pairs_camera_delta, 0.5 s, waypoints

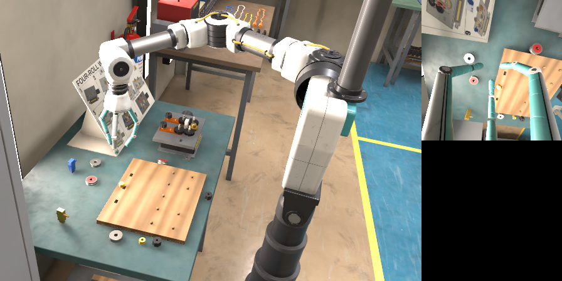R -305 15 1346, -12 81 57, 86 37 -35, 46, tips 0 -30 199, 26 15 199, -25 15 199. Camera 918, 12 -81 -57

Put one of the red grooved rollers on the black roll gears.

position x=-75 y=+81 z=-35 rotation rx=+0.2 ry=-0.9 rz=+0.2 grip=+1 thumb thumb_x=+0 thumb_y=+0 thumb_z=+0 index index_x=+0 index_y=+0 index_z=+0 middle middle_x=+0 middle_y=+0 middle_z=+0
